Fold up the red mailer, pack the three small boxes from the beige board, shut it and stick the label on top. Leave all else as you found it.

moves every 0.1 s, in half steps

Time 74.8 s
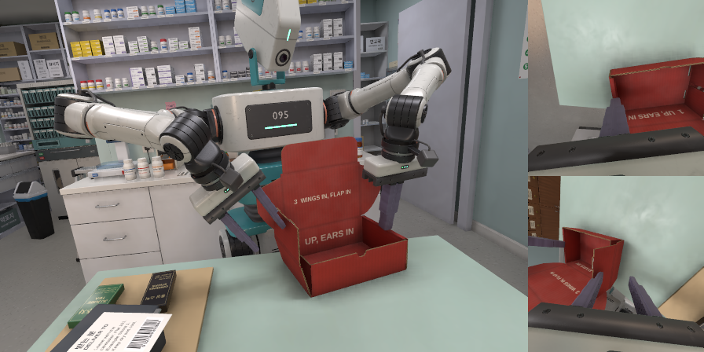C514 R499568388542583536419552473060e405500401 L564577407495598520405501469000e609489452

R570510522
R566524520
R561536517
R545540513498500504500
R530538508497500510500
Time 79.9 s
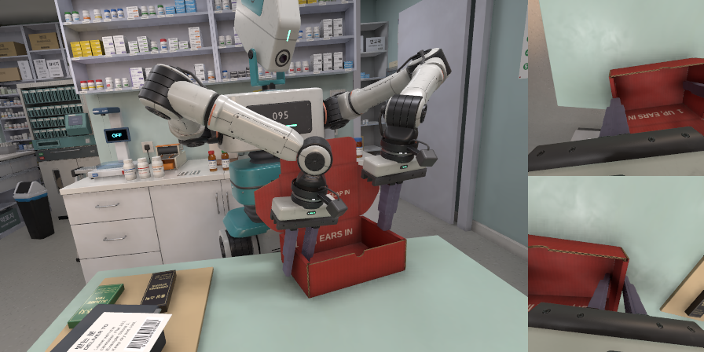C514 R509592392482597516406488469028e453493392 L563577407494598519405500469000e609489453

R506460496507500481500
R504438491
R504426491
R504430491
R503458495
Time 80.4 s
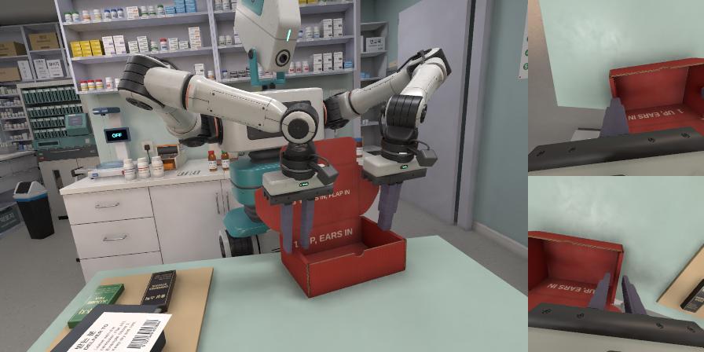C514 R511575390493598519405500469028e446487393 L563577407494598519405500469000e609489453

hold
hold
hold
R502506496500500500472
R502508496
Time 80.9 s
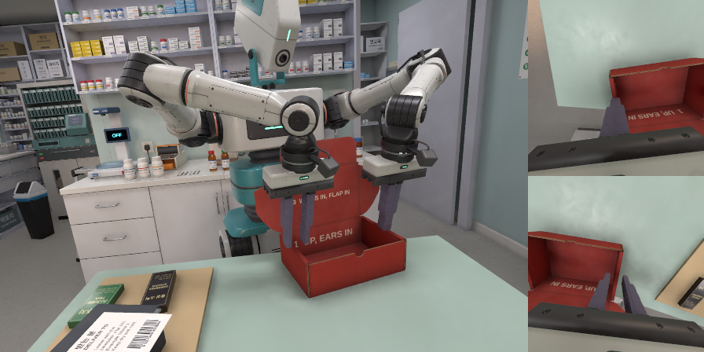C514 R511574390493598520405500469028e446486393 L563577407494598519405500469000e609489453

R502510496
R499510497
R499516497
R501524498
R501528498
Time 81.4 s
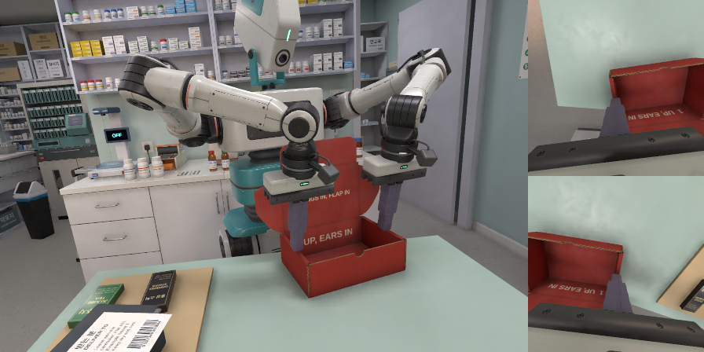C514 R511577390493598519405500469000e446488393 L563577407494598519405500469000e609489453

R499532497
R499532497
hold
hold
R497496496 L501502503
R491464496502502501540 L501484503
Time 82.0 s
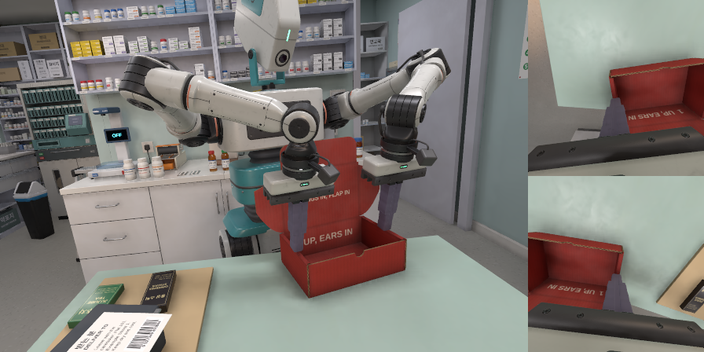C514 R511577390493598519405500469000e446488393 L563577407494598518405500469000e609489453

R464446491501504498540e458468512 L503466504
R435450487498506499540 L504456506500498500540
R413468481496508498540 L513458506499490502540
R406482477496508498540 L523464507498480504540
R403486478497508501500 L530466511497476505540
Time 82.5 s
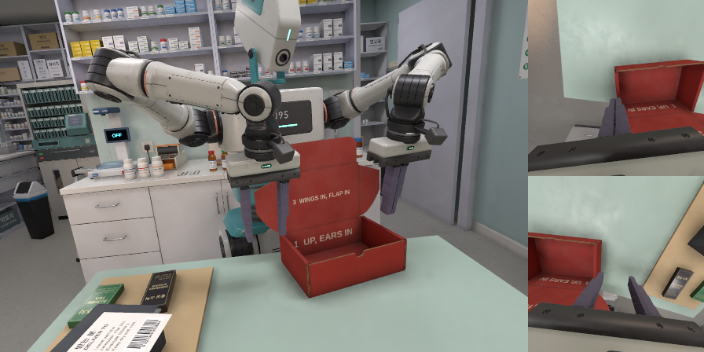C514 R496567386496598518404500474057e427482398 L566568408492598519407499464001e612485458

R402488482497508501500 L533468514498474504534
R402494486497508501500 L535470515498472504500
R401500488497508501500 L536472513498472504500
R401506493497506501500e416538538 L538470514498474504500
R399510496499504502500 L538470514498474504500e522492549
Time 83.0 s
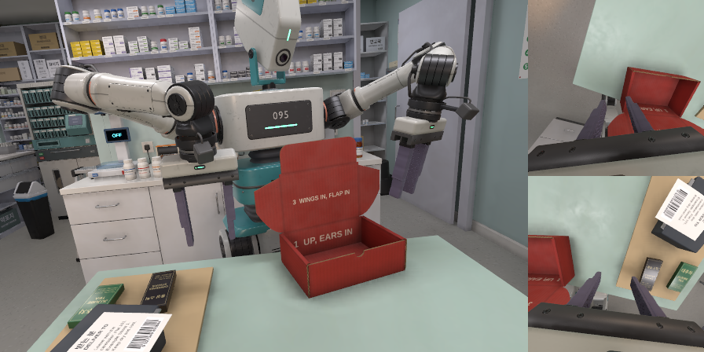C514 R469564382498599515402501481069e402488407 L575559412484598513419494441046e621483471

R400516499499504502500 L535470515498472504500e520492548
R401516502499504502500e428554549 L535470515498472504500e520496548
R403518503497506501500 L538470514496474503500
R407518503 L534472513496476503500
R443510503499502502500 L521484508499484502500
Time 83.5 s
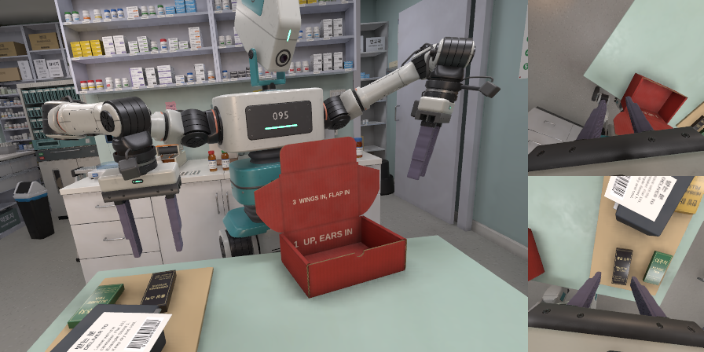C514 R439569382499599514401501486069e383502421 L586550416478597504439489422046e626482484

R482504500
hold
hold
hold
hold
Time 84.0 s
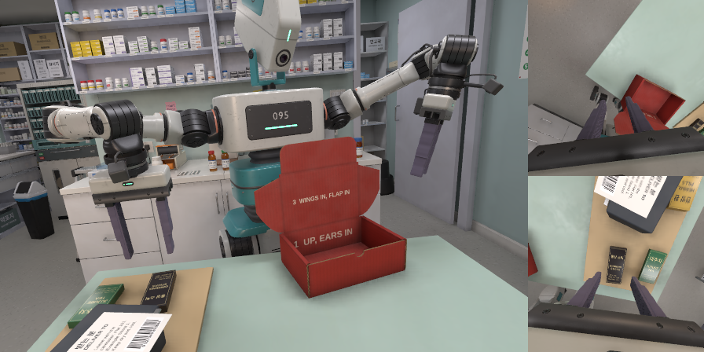C514 R437570382498599514401500486069e382503423 L587549416477597503441489420046e626482485

hold
R500498500 L500500500
R499498502 L499498502
hold
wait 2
R502540501
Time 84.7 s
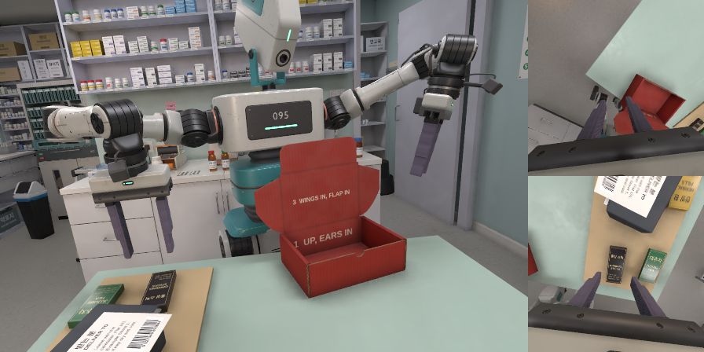C514 R437569382498599514401500486069e382503423 L587549417477597504441489420046e626482485

R502578501
R502590501500498500500
R502582501
R502564501e501522494
R500546500e499520497
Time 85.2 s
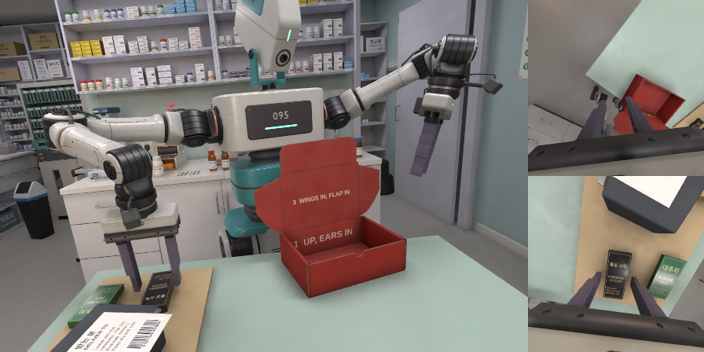C514 R437589383497599514401499485069e383508421 L587549417477597503441489420046e626482485

R498524499e501510498
hold
hold
R499500502500500500496
hold
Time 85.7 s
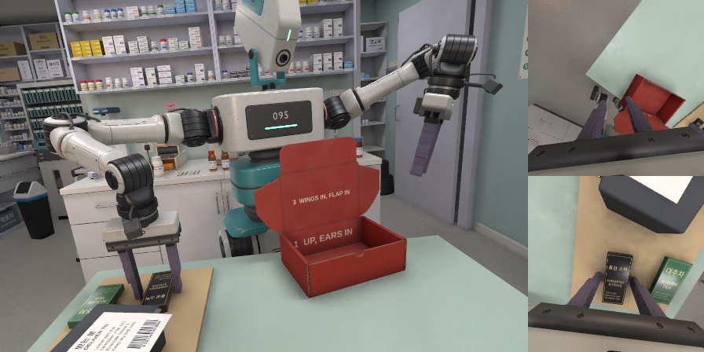C514 R437593383498599514401500485069e383509420 L587549417477597503441489420046e626482485

R500500500
hold
R500500500500500500496
R500500500
R500500500500500500496
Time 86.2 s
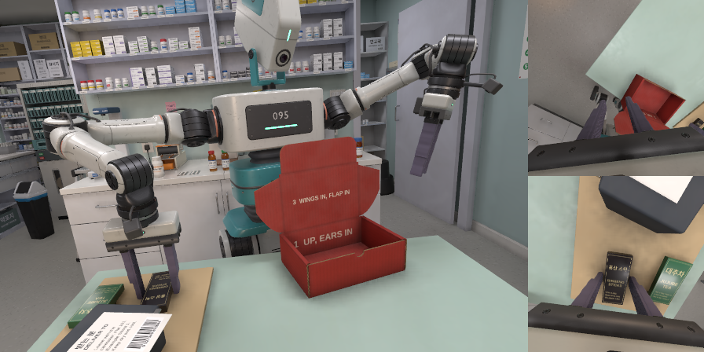C514 R437593383498599514401500485057e383509420 L587549417477597503441489420046e626482485

hold
R500500500500500500496
hold
R500500500500500500496
hold
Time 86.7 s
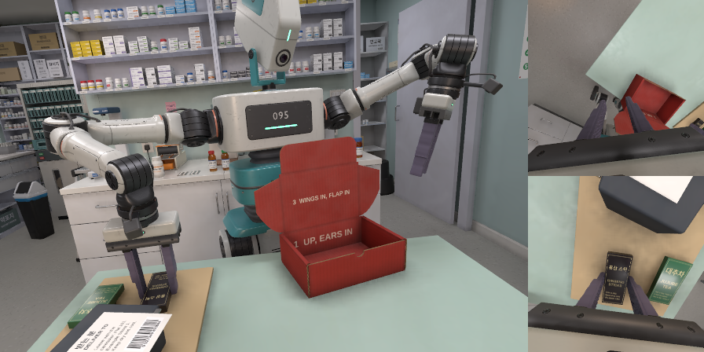C514 R437593383498599514401500485051e383509420 L587549417477597503441489420046e626482485

R500500500500500500496
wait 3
R500500500500500500506
hold
hold
R500470500
R500440500
R500426500
R500428500
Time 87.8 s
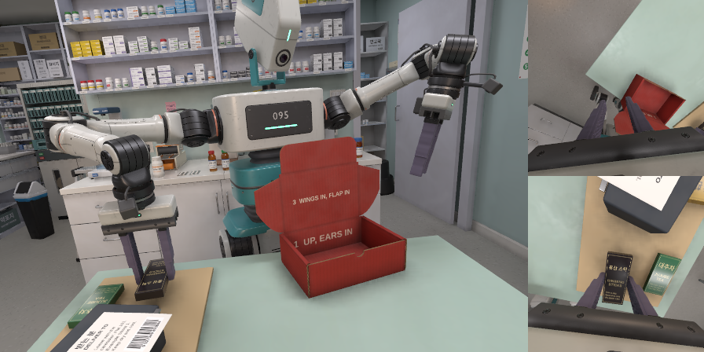C514 R437583383498599513401500485051e382508422 L587549417477597503441489420046e626482485

R500428500
R508432502
R547454501500498500500
R587478501500494500500
R604488503502494501500e563456437
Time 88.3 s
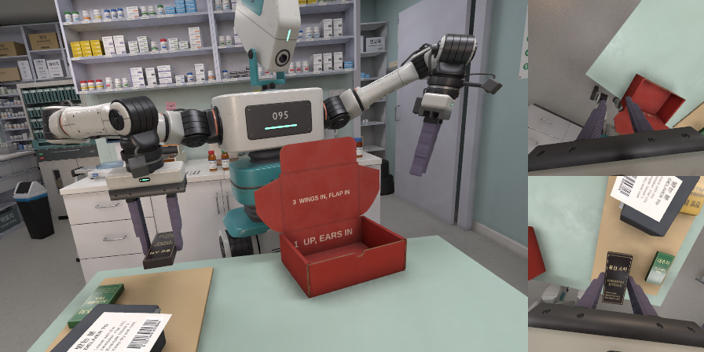C514 R447568383497599513401499483051e387503416 L586549417477597503441489420046e626482485

R608490503501494498500e568458440
R606488504499494497500e572464446
R606490504
R606490504501496498500
R606492506501494498500
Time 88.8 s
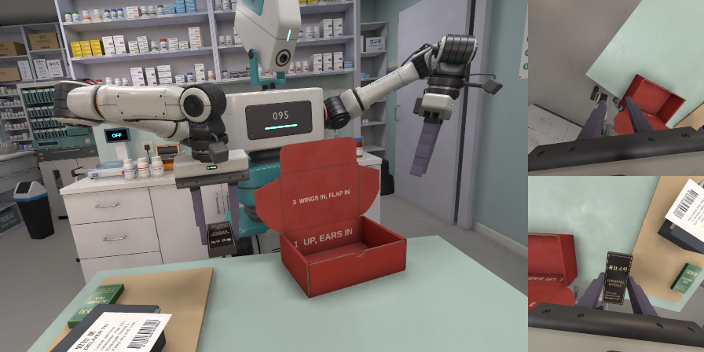C514 R476565384496599514402500479051e408493401 L587549417477597504441489420046e626482485

R607494509498494499500
R606498511498494499500
R606500513e595486476
R605502514501496498500e596488483
R605504514
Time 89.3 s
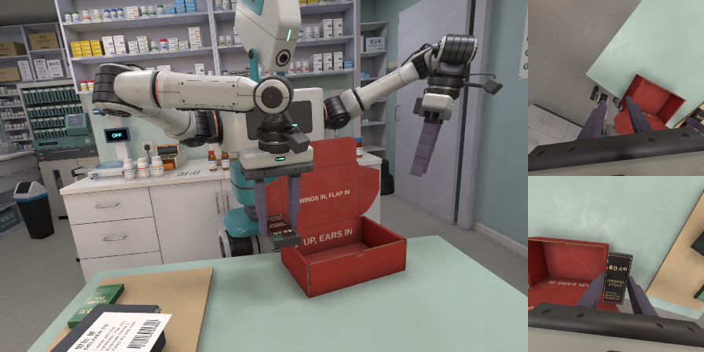C514 R502565387496599514403499474051e435489393 L587549417477597504441489420046e626482485

R604506516499496497500
R605506519499494497500
R603508523
R592512531500498500500
R581518539
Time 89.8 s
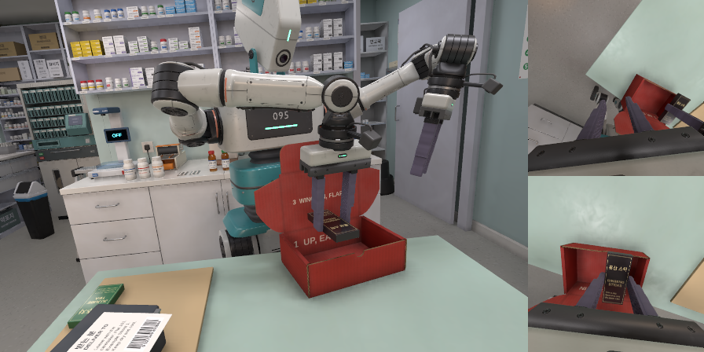C514 R533567394495599514405500470051e462492393 L587549417477597504441489420046e626482485

R571522545
R562522547
R536514531
hold
R500500500
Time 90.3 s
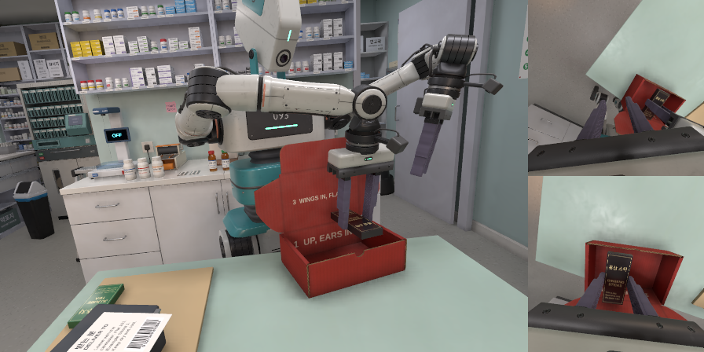C514 R545572403495599514405500470051e474494397 L587549417477597503441489420046e626482485

L500500500
R500504500
R498534504500498500500
R496566507
R497580505
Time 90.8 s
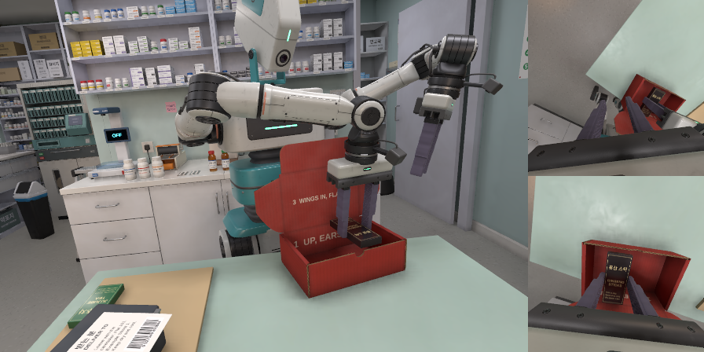C514 R545577403495599514405500470051e474498396 L587549417477597503441489420046e626482485

R499578502
R500566500
R500550500498498499516
R500528500
hold
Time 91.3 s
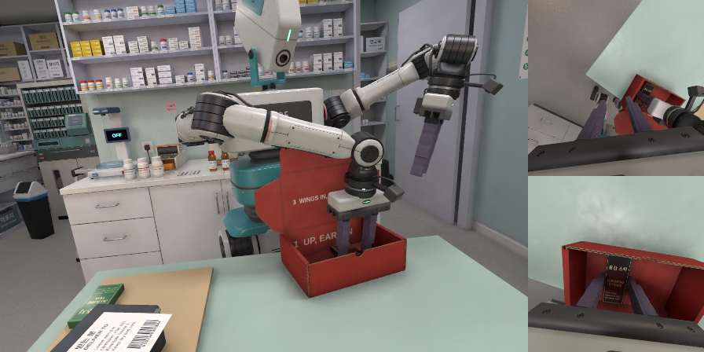C514 R545595404495599513405500469051e476506395 L587549417477597503441489420046e626482485

hold
hold
hold
R502454496
R502410492e491448504
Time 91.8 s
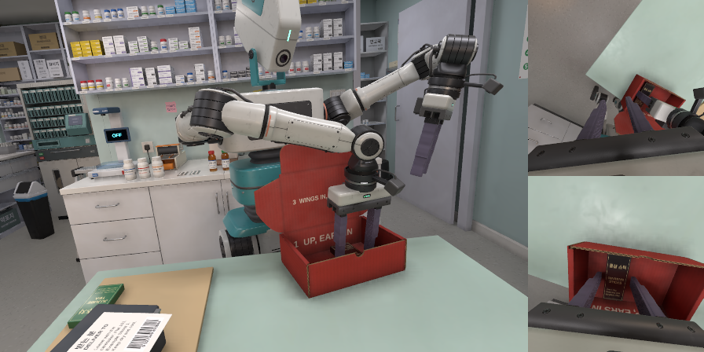C514 R545588403496599513405500469067e476504395 L587549417477597504441489420046e626482485

R493396487e484440505
R478408487502496501500
R448434478502482501500
R419462470500468500500
R402478469500462500500
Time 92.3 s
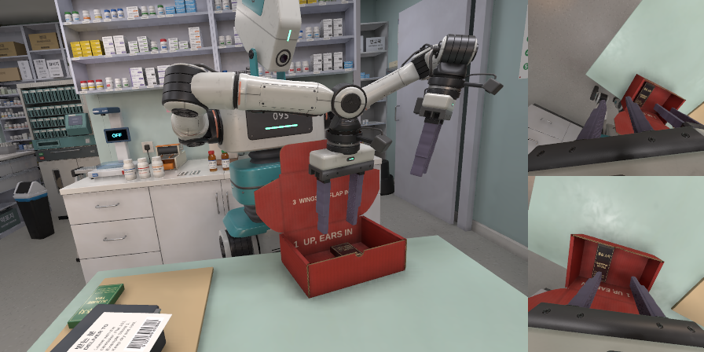C514 R535570398494599513410500457067e464493394 L587549417477597503441489420046e626482485

R398484467502462501500
R400488468501464503500
R400488468499464502500
R400486468499464502500
R400486468501464503500
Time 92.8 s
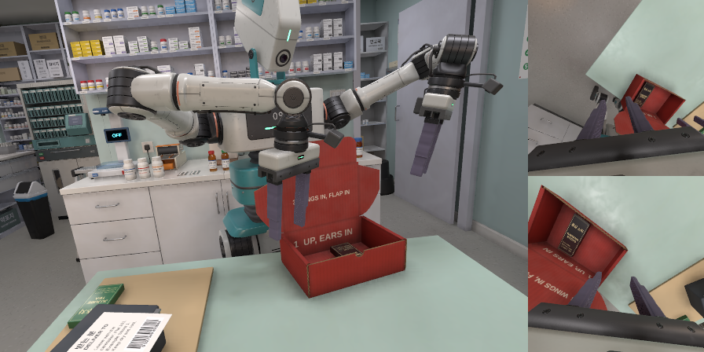C514 R504566388490599509433500426067e439492392 L587549417477597503441489420046e626482485

R399488469501464503500e418502512
R399490469502464501500e414500520
R398494471500464500500
R397496473499466502500
R398498476501472503500
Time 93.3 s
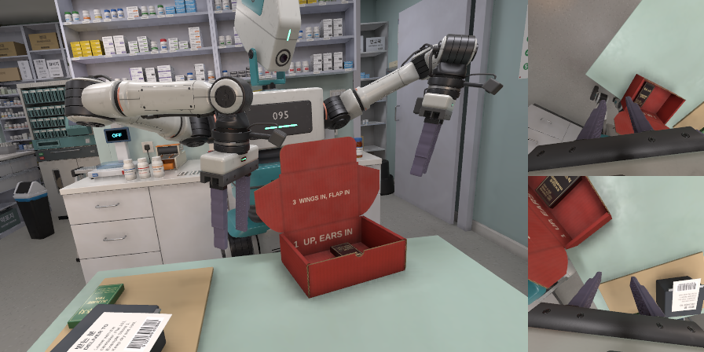C514 R479564381488599506458500409067e415494398 L587549417477597503441489420046e627482485

R398502476501478503500
R397506477499480502500
R397508482499482502500
R396508484501482503500e433520549
R397508482502480501500e438520552
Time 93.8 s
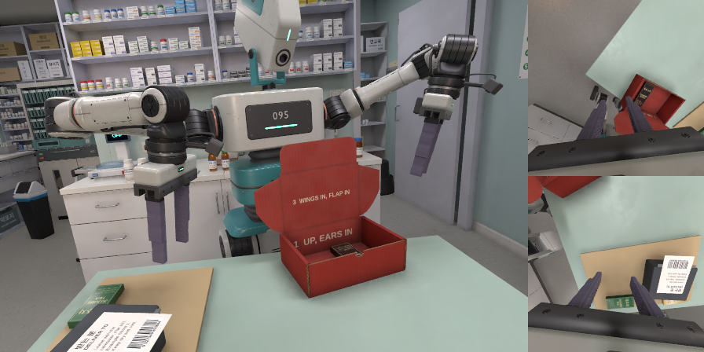C514 R451565375487599503476500403067e394500409 L587549417477597503441489420046e627482485

R397510482500480500500
R397510482499482502500
R397510482499482502500
R399510483499480502500
R397510482501480503500
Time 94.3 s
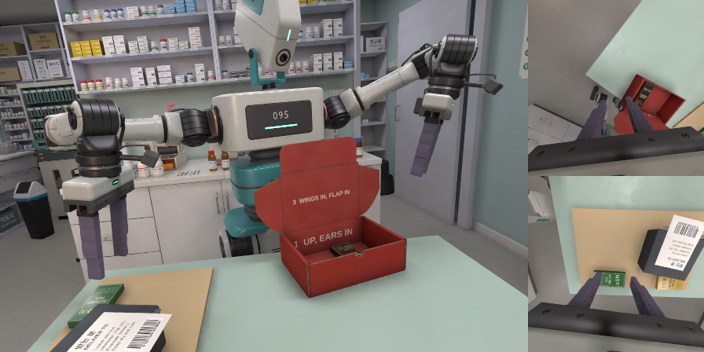C514 R422568370487599501494500400067e380508424 L587549417477597503441489420046e627482485

R403508483501482503500
R440506490499488502500
hold
hold
hold
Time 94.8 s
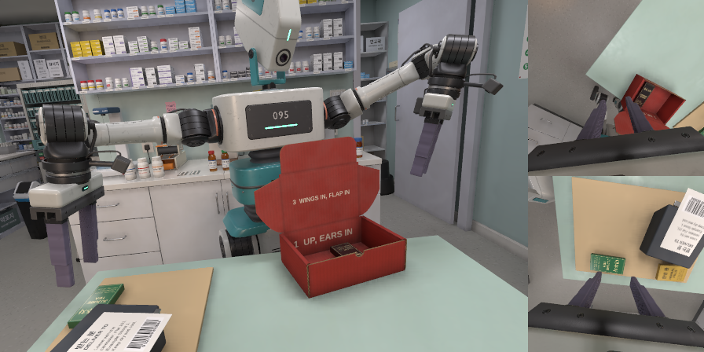C514 R409569368486599499503500400067e377511430 L587549417477597503441489420046e627482485

R500500500
hold
R500500500500506500505
R502502505500536500500
R501506512500566500500
R500506513500580500500
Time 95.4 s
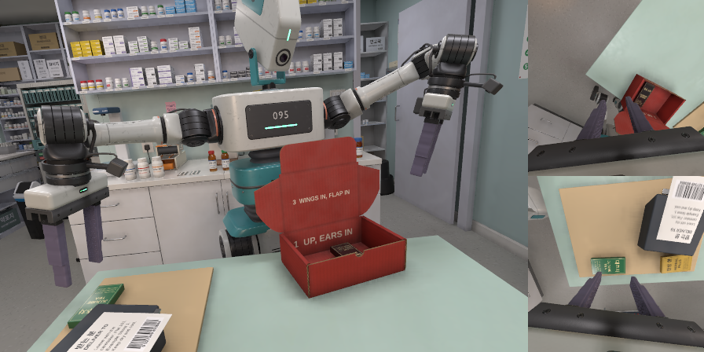C514 R409570369486599503478500403067e377511429 L587549417477597503441489420046e627482485

R500506513500582500500
R500506513500582500500
R500506513498582499500
R500506513498584499500
R500506513500584500500
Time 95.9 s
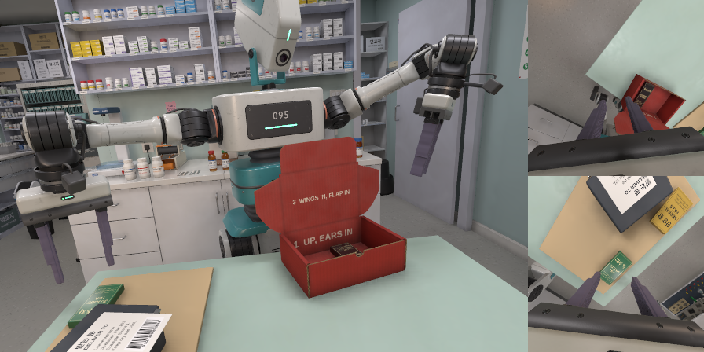C514 R409572373493599512415500447072e377512430 L587549417477597503441489420046e627482485

R500506513500582500500
R500512513500576500500
R500538509500548500500
R499564502
R500574500500502500500
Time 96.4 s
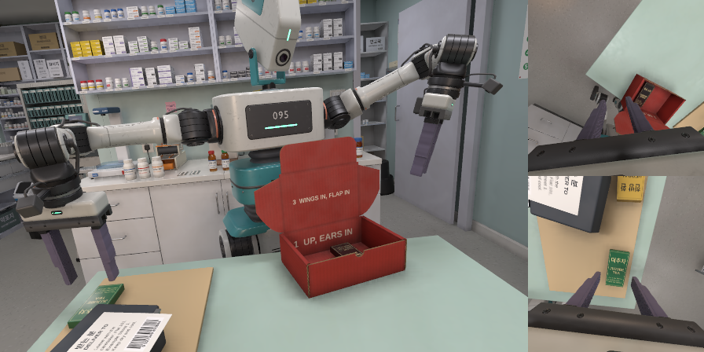C514 R409580375499599514400500497072e375514432 L587549417477597503441489420046e626482485

R500568500
R500554500
R500540500498498499496
R500522500
R500506500500500500500
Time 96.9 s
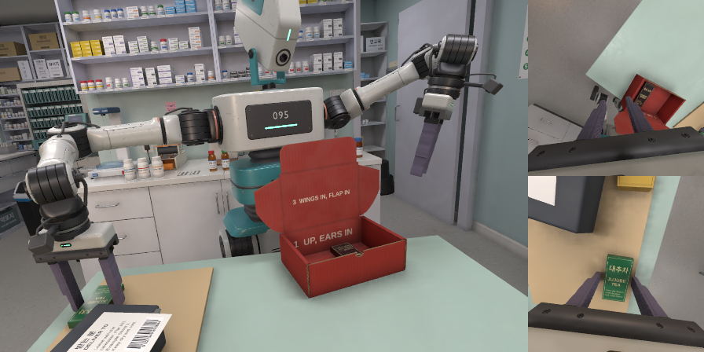C514 R409593375500599514400500496072e375515432 L587549417477597503441489420046e626482485

hold
R500500500500500500496
hold
R500500500500500500496
hold
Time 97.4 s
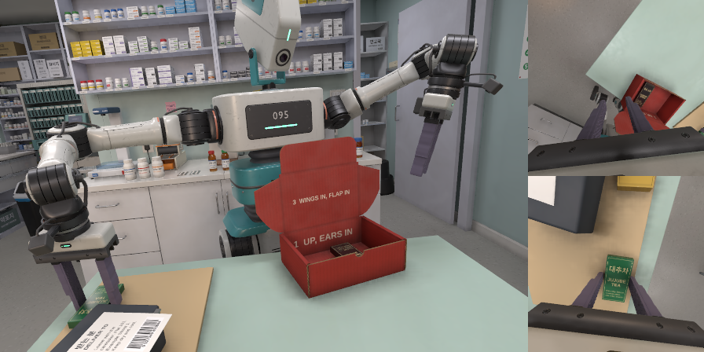C514 R409593375500599514400500496060e376515432 L587549417477597503441489420046e626482485

R500500500500500500496
hold
R500500500500500500496
hold
R500500500500500500496
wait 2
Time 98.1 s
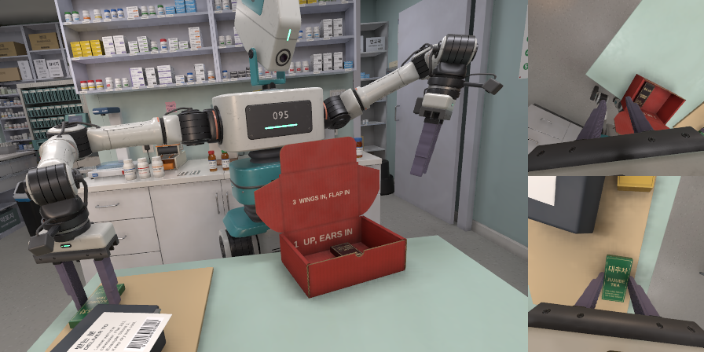C514 R409593375500599514400500496054e376515432 L587549417477597503441489420046e627482485

hold
R500500500500500500506
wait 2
R500468500
R500438500
R500426500
R500428500
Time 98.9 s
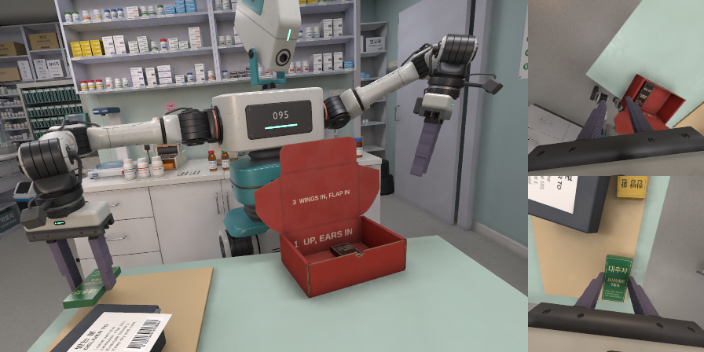C514 R409581375500599514400500496054e375514433 L587549417477597503441489420046e627482485

R500430500
R507434499
R544454502502496501500
R585478505502492501500
R603490505500492500500
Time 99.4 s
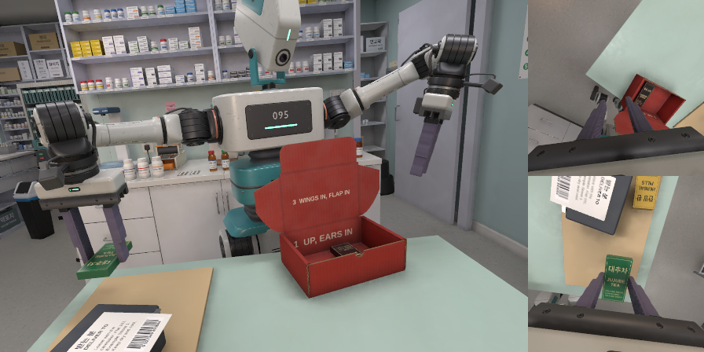C514 R418568376499599514400500493054e378512428 L587549417477597503441489420046e626482485

R606490504500492500500
R604490503500492500500e538478447
R605490506501490498500e542474447
R603488505499490497500
R603492505501492498500
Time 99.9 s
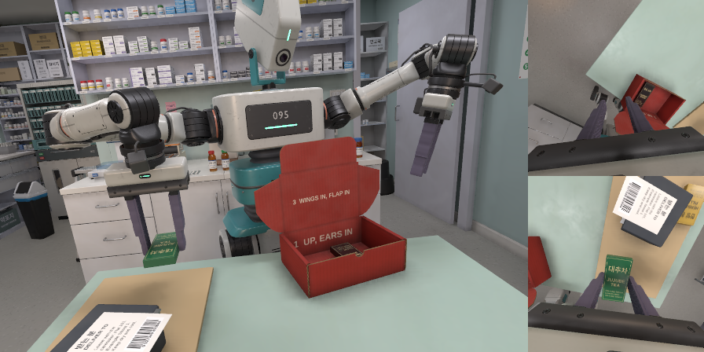C514 R450565377497599514401500484054e389506413 L587549417477597503441489420046e626482485

R604494507501492498500
R604496507500492500500
R605498510498492499500
R604500512499492497500e573480458
R603502514501492498500e578484461
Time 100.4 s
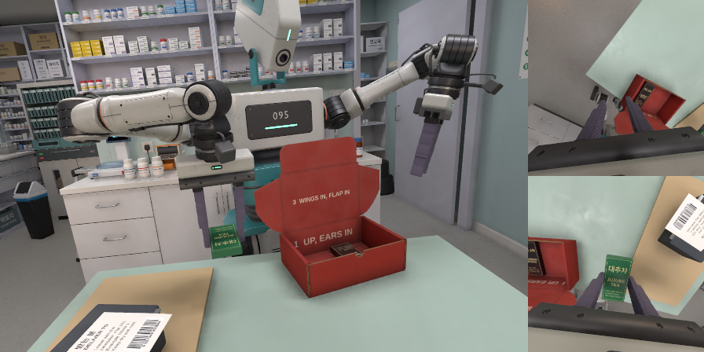C514 R475565380496599514403499477054e408502399 L587549417477597504441489420046e626482485

R602502515501494498500e583490463
R604506516498494499500
R604504516498494499500
R603506518501494498500
R598508523501494498500
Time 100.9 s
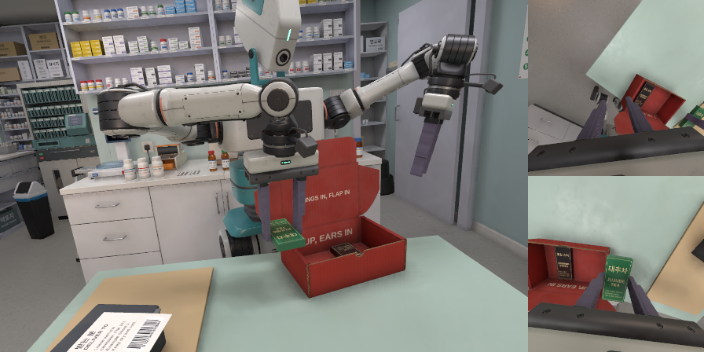C514 R507567385495599514404500471054e433500390 L587549417477597504441489420046e626482485

R589512531
R580516538498498499500
R569522546
R559522547
R535514529
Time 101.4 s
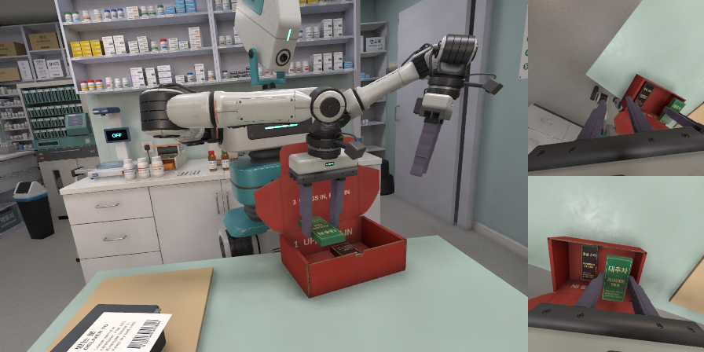C514 R526571396495599513405499469054e453502389 L587549417477597504441489420046e626482485

R513504509
R500500500501500498500
hold
R499506502
R500534504
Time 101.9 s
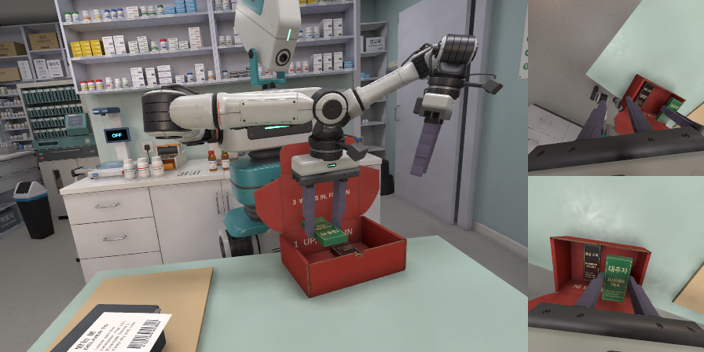C514 R526573396496599513405500470054e454503389 L587549417477597503441489420046e627482485

R497566505
R497580505
R499578502
R500566500
R500550500498500499516e504516500
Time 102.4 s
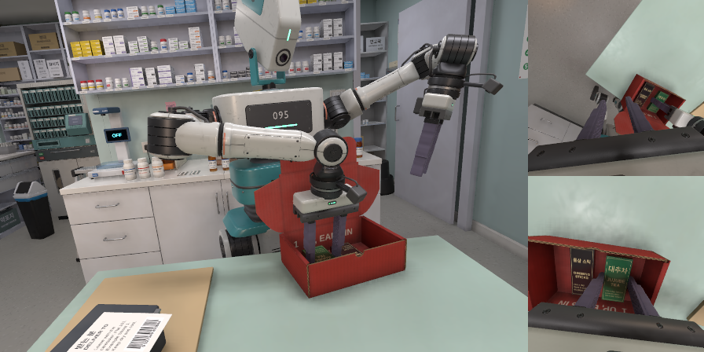C514 R526591397495599514405500470054e455512389 L587549417477597503441489420046e627482485

R502528501
hold
hold
hold
R498500499
hold
